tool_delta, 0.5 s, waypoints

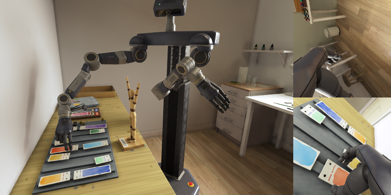R -394 490 818, 1 100 -3, 30 -3 -95, 57, tips 15 11 124, 24 82 126, 6 83 125, -10 41 65, -21 39 59. L 337 257 823, 63 65 42, -31 -29 91, 96, tips 15 12 123, 21 -106 124, 4 -106 125, -13 -107 122, -28 -104 102. Base. Camera 533, 0 27 96, 100 -1 0

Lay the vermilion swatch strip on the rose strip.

R500499518500500500495t500505500i500496500m500496500r500500500l500500500 B500500500
